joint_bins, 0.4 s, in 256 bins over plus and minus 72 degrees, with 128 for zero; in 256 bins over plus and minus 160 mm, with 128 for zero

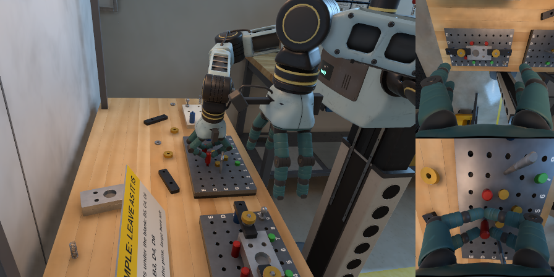R joints 74 18 -91 92 -108 92 72, 436 -37 46, 1 -14 -99, -100 -6 0, 0, tips 19 -8 109, 19 6 108, -19 14 109, -19 -14 109. L joints 134 71 -120 118 -73 94 -47, 402 301 251, 0 0 -100, 0 -100 0, 112, tips 19 66 131, 19 -66 131, -19 -66 131, -19 66 131. Torso joints 738. Base. Camera 605 666 516, -20 -84 -50, -98 18 9

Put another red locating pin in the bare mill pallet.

128 128 128 128 128 128 128 0 128 128 127 128 129 127 128 128 128 128 128 128 128 128 128 128 128 128 128 255 128 128 128 128 128 128 128 128 128 128 128 128 128 128 128 128
